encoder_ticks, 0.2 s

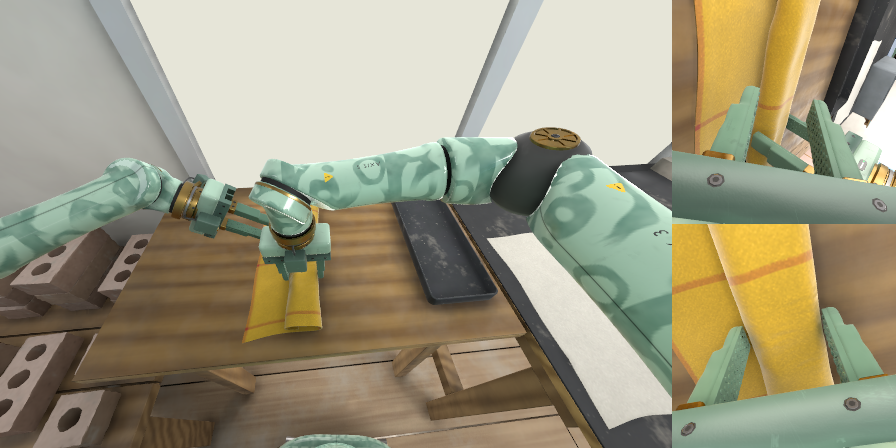R joints 105 0 -99 93 -120 97 -122, 442 70 29, 1 0 -100, 8 -100 0, 57. L joints 73 60 -66 104 136 -63 47, 521 161 73, 7 -82 -57, 4 -57 82, 38. Torso joints 207. Base. Camera 205 1 437, 67 1 -74, 1 -100 0
3242,2053,922,3105,678,3157,661,57,2878,2727,1299,3230,3597,1329,2583,38,207,0,0,2048

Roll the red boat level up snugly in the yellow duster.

3261,2058,934,3113,692,3167,656,57,2904,2720,1282,3240,3562,1319,2630,62,207,0,0,2048
